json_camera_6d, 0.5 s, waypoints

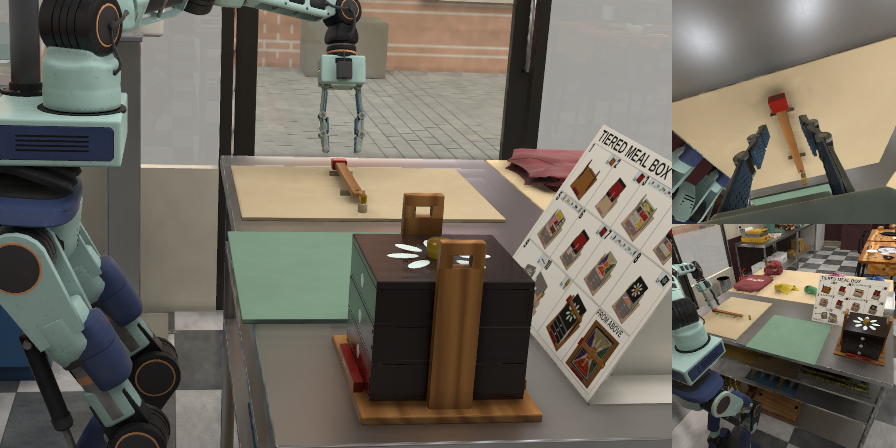R 12 -172 2373, 0 100 -7, 99 1 14, 54. Base. Camera 578, 5 -96 -28
{"arm": {"position": [0.012, -0.172, 2.373], "rotation": [-0.144, 0.066, 0.987, 0.990, 0.008, 0.144], "gripper": 0.054}, "base": [0.000, 0.000, 0.000]}

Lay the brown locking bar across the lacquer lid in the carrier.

{"arm": {"position": [0.012, -0.172, 2.372], "rotation": [-0.144, 0.065, 0.987, 0.990, 0.008, 0.144], "gripper": 0.054}, "base": [0.000, 0.025, 0.000]}
